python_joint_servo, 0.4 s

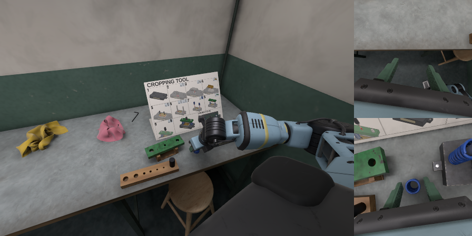R joints 67 67 -61 121 -133 72 60, 476 -344 33, 41 -5 -91, -11 -99 0, 50. L joints 60 74 -35 127 -109 73 20, 461 329 146, 42 -20 -89, -44 -90 0, 68. Torso joints 428. Base. Head -32 39. Camera 175 -45 548, 66 -41 -63, -53 -85 0
right.servo_j([1.172, 1.173, -1.064, 2.104, -2.328, 1.263, 1.046])
right.gripper.move(0.050)
left.servo_j([1.045, 1.295, -0.613, 2.216, -1.898, 1.269, 0.349])
left.gripper.move(0.068)
torso.move(0.428)
base.move(0.000, 0.000, 0.000)
head.move(-0.558, 0.682)

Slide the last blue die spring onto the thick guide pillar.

right.servo_j([1.166, 1.172, -1.066, 2.099, -2.334, 1.255, 1.045])
right.gripper.move(0.010)
